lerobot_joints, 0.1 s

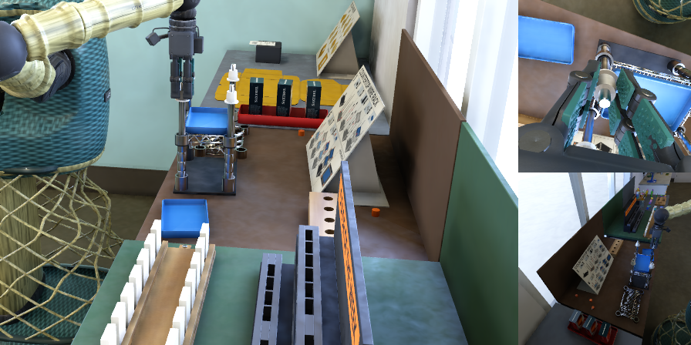R joints 154 71 53 131 -61 -96 54, 475 -330 272, 0 0 -100, -3 100 0, 22. Torso joints 514. Base. Camera 747 -2013 753, -4 93 -38, 100 6 5
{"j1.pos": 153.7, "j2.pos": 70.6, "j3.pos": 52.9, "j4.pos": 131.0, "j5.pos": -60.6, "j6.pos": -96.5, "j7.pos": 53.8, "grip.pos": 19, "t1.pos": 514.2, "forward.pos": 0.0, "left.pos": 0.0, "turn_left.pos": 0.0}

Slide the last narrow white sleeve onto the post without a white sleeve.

{"j1.pos": 153.7, "j2.pos": 70.7, "j3.pos": 52.8, "j4.pos": 131.1, "j5.pos": -60.8, "j6.pos": -96.4, "j7.pos": 53.7, "grip.pos": 12, "t1.pos": 513.9, "forward.pos": 0.1, "left.pos": 0.0, "turn_left.pos": 0.0}
